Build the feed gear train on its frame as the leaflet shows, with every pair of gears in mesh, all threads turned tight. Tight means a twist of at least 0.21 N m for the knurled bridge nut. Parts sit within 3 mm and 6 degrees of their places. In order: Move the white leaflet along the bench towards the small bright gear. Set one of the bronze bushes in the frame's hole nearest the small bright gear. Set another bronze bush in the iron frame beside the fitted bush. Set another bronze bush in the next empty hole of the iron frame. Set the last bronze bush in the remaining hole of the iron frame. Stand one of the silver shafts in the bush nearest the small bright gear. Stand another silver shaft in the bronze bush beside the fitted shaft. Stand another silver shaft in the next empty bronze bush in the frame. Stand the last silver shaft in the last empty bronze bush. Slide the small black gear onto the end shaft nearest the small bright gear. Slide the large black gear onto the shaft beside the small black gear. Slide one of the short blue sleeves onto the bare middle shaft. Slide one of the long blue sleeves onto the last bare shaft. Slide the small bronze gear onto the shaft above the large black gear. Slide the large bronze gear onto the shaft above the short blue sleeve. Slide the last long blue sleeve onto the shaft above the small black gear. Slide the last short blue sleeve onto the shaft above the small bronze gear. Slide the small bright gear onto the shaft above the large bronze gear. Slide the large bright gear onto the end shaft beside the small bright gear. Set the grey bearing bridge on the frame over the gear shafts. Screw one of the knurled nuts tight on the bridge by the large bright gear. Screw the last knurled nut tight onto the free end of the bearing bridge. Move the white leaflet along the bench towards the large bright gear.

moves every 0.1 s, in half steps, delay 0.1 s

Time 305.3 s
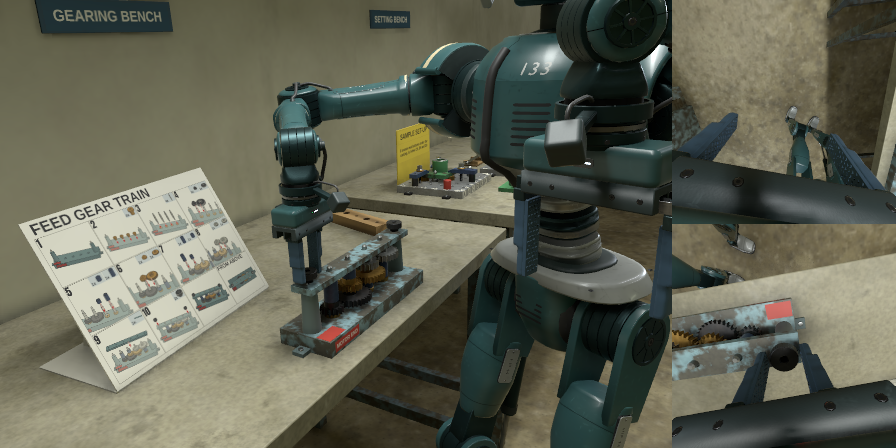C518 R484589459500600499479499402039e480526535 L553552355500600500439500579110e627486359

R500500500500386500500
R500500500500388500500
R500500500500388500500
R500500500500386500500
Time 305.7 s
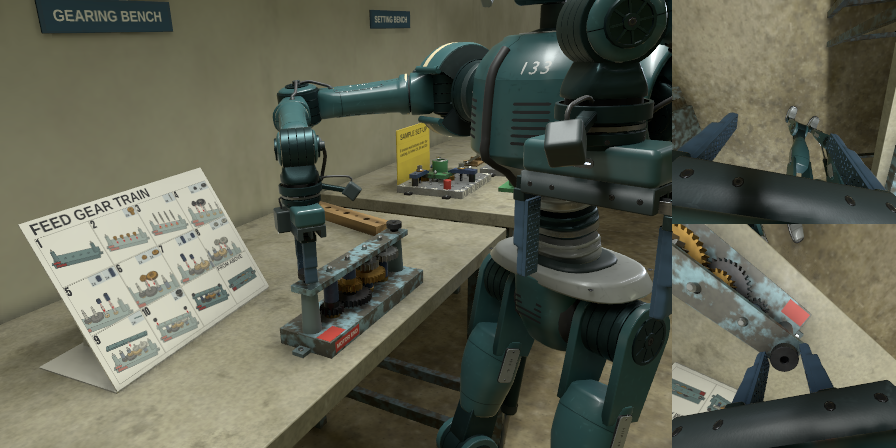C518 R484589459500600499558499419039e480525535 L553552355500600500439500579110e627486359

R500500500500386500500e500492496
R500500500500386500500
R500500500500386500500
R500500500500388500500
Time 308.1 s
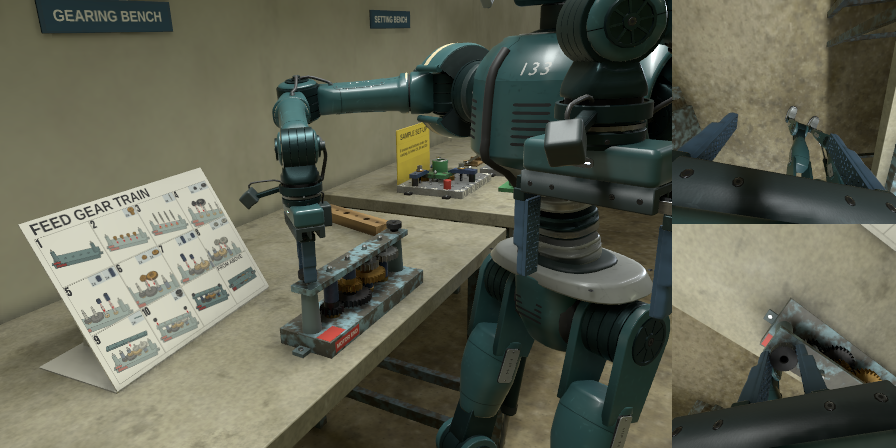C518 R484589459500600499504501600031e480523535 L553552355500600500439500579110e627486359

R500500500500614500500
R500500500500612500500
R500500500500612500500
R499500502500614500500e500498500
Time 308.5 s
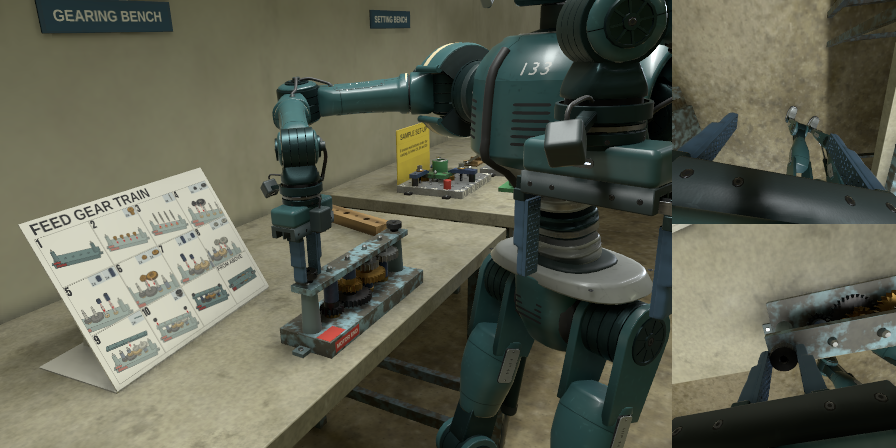C518 R484589459500600499577501564031e480524535 L553552355500600500439500579110e627486359

R499500502500614500500
R499500502500612500500
R499500502500614500500
R499500502500614500500
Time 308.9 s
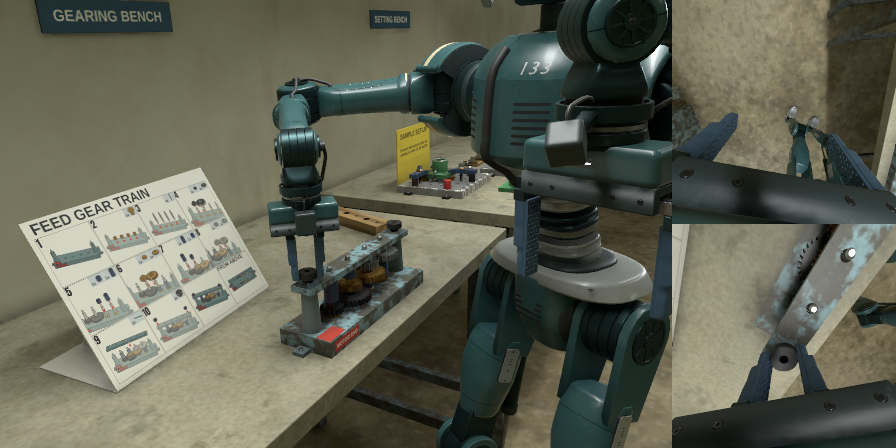C518 R484589459500600499600500496031e480524535 L553552355500600500439500579110e627486359

R499500502500614500500e500500500
R499500502500614500500
R499500502500614500500
R501500503500614500500
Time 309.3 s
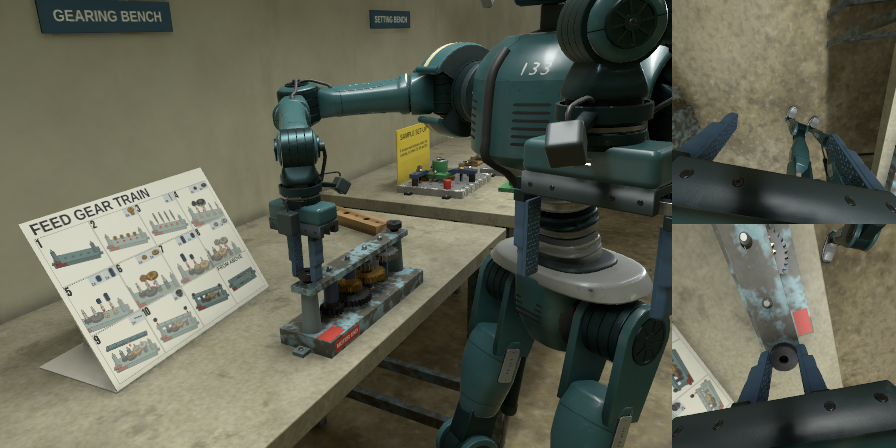C518 R483589459500600499564499423031e480525535 L553552355500600500439500579110e627486359

R502500501500614500500
R502500501500614500500e500500500
R502500501500614500500
R502500501500612500500
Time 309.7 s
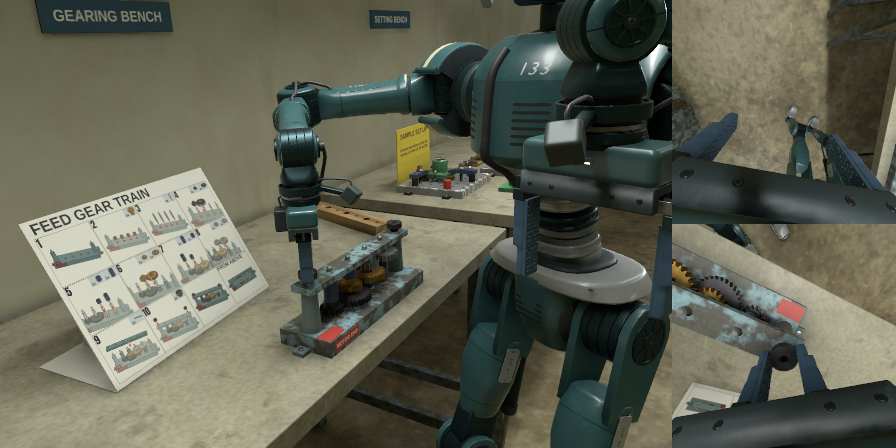C518 R483589459500600499486499401031e480526535 L553552355500600500439500579110e627486359

R502500501500614500500
R502500501500614500500e500502500
R500500500500606500500
R500500500500566500500
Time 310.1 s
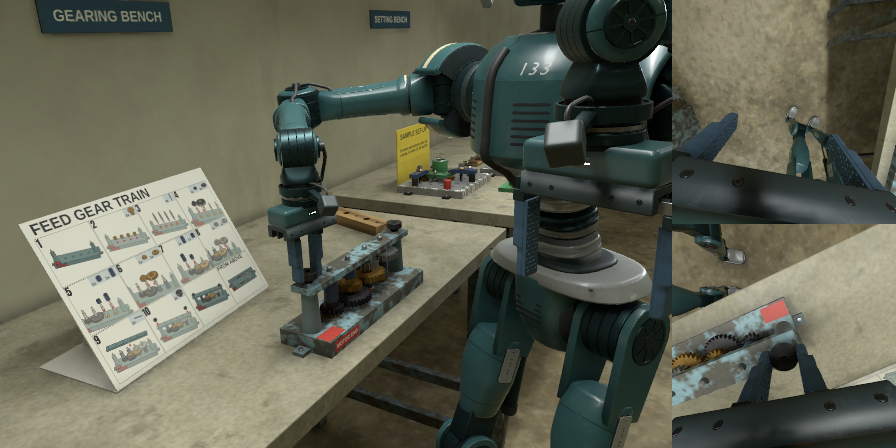C518 R483589459500600500418500442031e480527535 L553552355500600500439500579110e627486359

R500500500500526500500
hold
hold
R500500500500500500510
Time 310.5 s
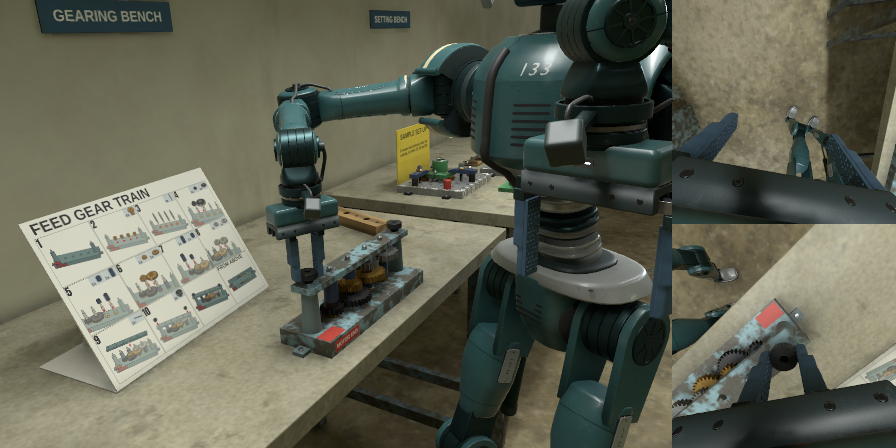C518 R483589459500600500412500452031e480527535 L553552355500600500439500579110e627486359

R500500500500500500508
hold
hold
R500500500500492500500
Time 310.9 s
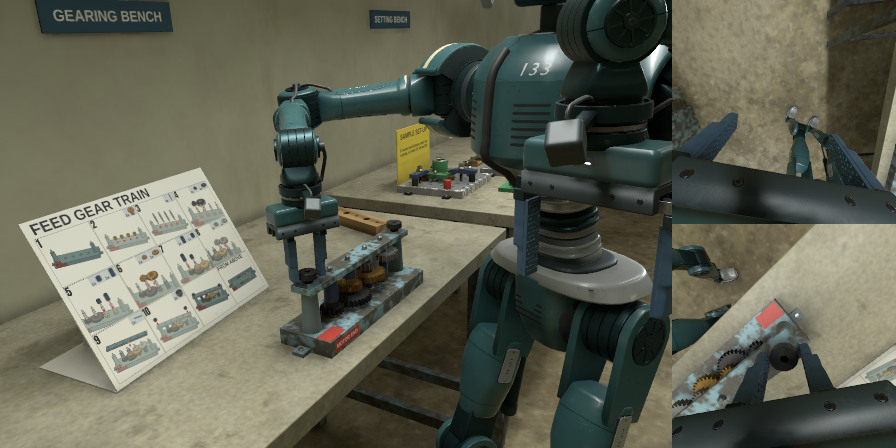C518 R484589459500600500412500452039e480527535 L553552355500600500439500579110e627486359

R500500500500452500500
R500500500500410500500
R500500500500392500500e499488502
R500500500500388500500
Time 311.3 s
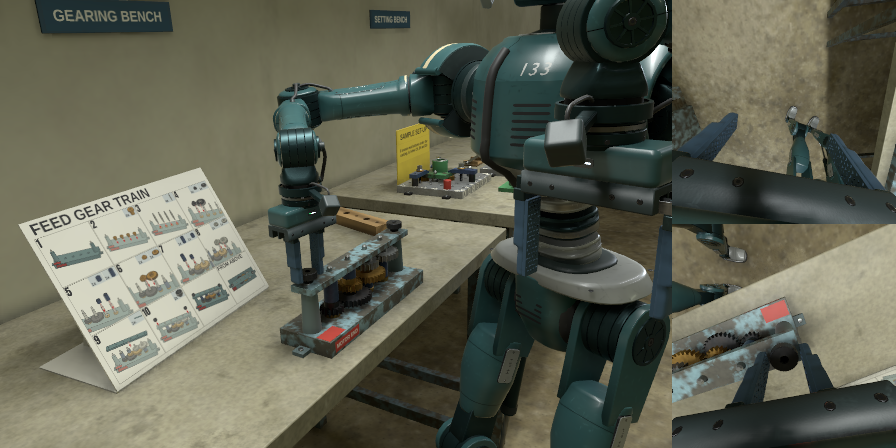C518 R483589459500600500459500409039e480526535 L553552355500600500439500579110e627486359

R501500498500388500500
R501500498500386500500
R500500500500386500500
R500500500500386500500
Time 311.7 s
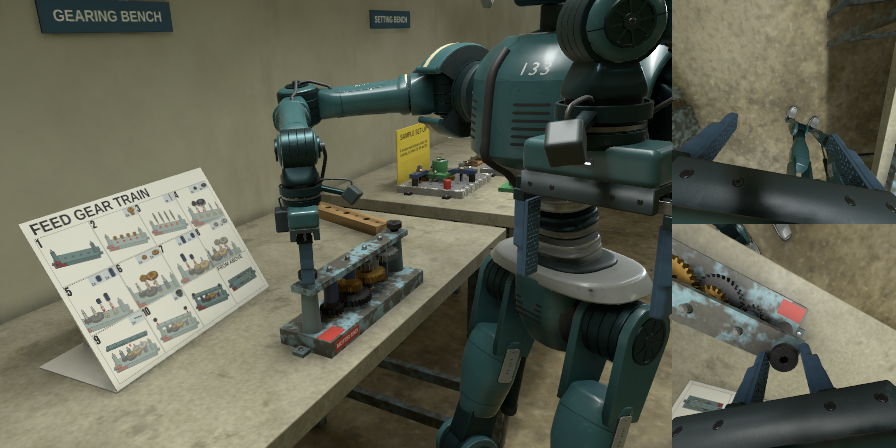C518 R484590459500600500530500405039e480525535 L553552355500600500439500579110e627486359

R500500500500386500500
R500500500500386500500
R500500500501386498500e499490502
R500500500501388498500
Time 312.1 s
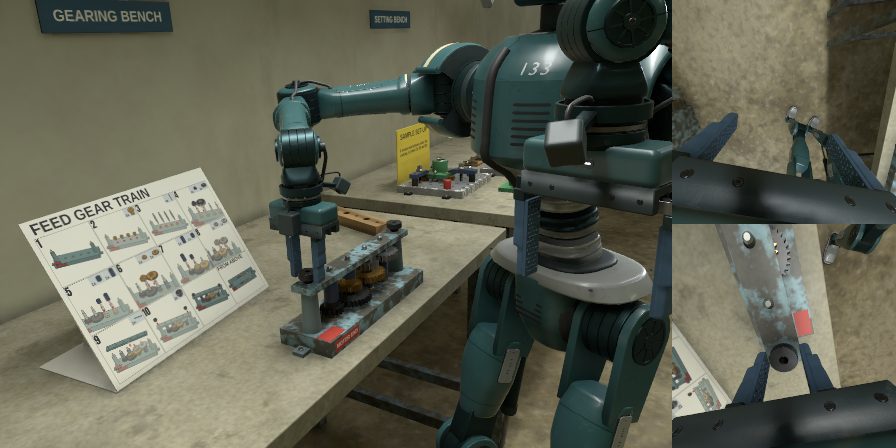C518 R484590459500600500591500459039e480525534 L553552355500600500439500579110e627486359

R500498500500388500500
R500500500500386500500
R500500500500386500500
R500500500500388500500
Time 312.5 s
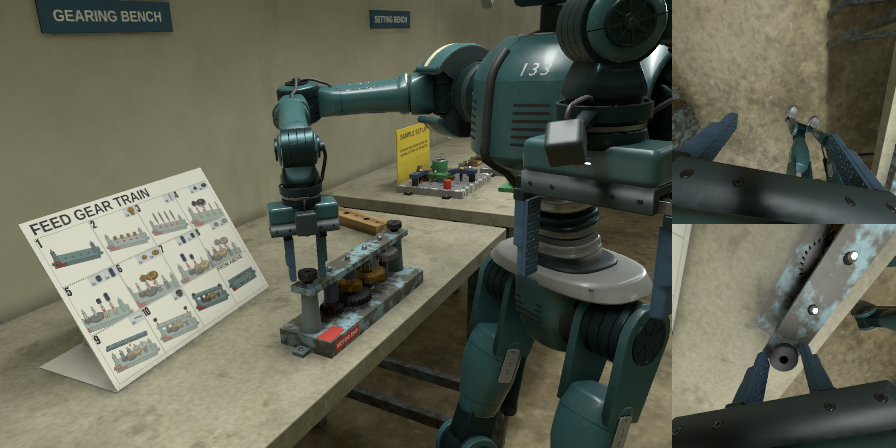C518 R484589459500600500587500549039e480524534 L553552355500600500439500579110e627486359

R500500500500388500500
R500500500501388498500e499490502
R500500500501386498500
R500500500500386500500
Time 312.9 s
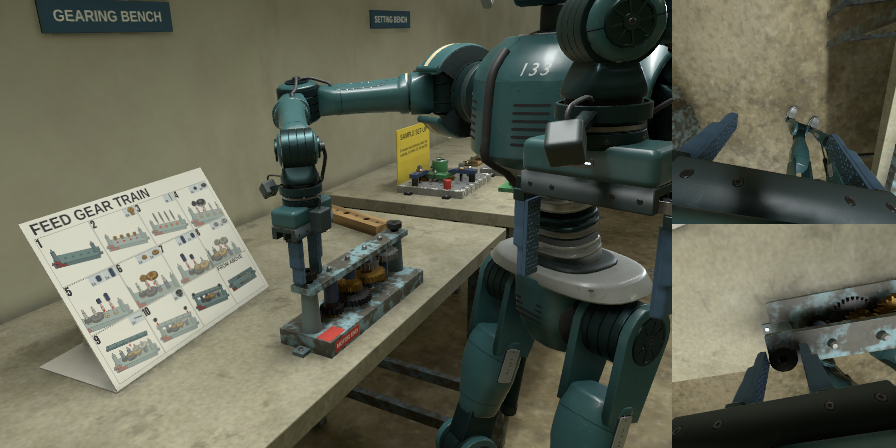C518 R483589459500600500532500595039e480523534 L553552355500600500439500579110e627486359

R500500500500386500500
R500500500500394500500
R500500500500434500500
R500500500500474500500
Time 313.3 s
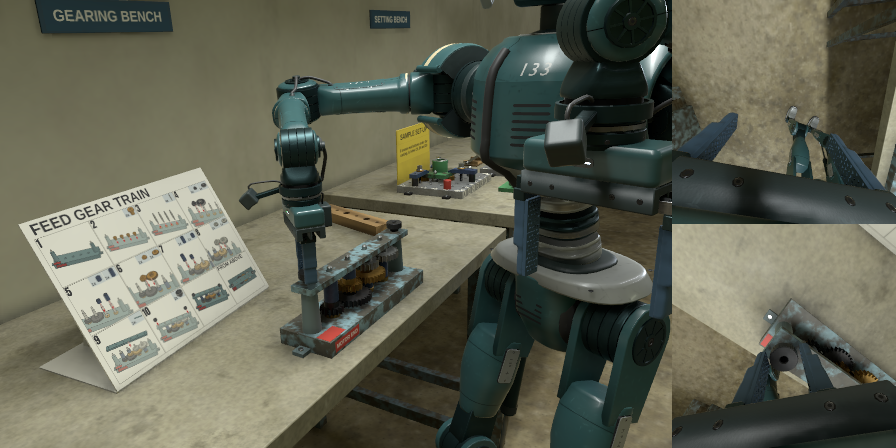C518 R484589459500600500464500593039e480523534 L553552355500600500439500579110e627486359

hold
R500500500500500500461
hold
hold
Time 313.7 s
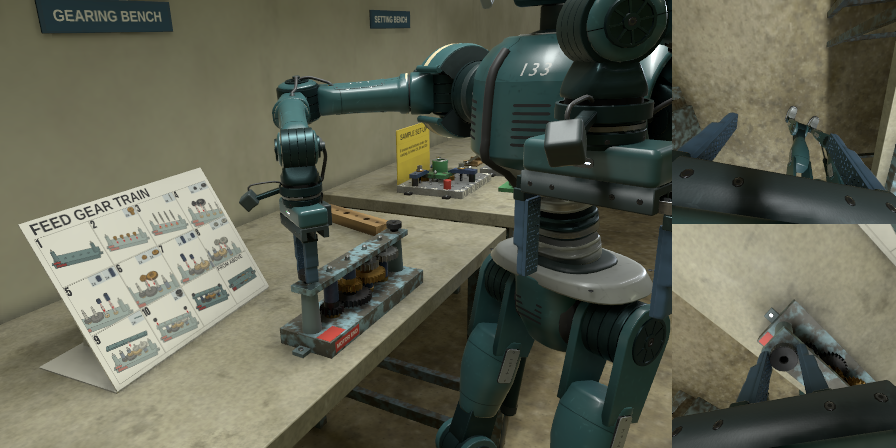C518 R484589459500600500461500592031e480523534 L553552355500600500439500579110e627486359

hold
R500500500500508500500
R500500500500548500500
R500500500500590500500
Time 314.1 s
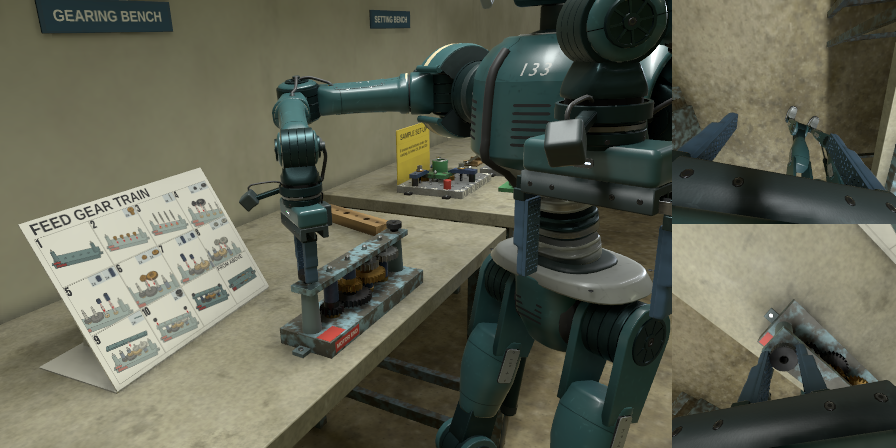C518 R484589459500600500484500599031e480523534 L553552355500600500439500579110e627486359

R500500500500608500500e500500500
R500500500500612500500
R500500500500614500500
R500500500500614500500
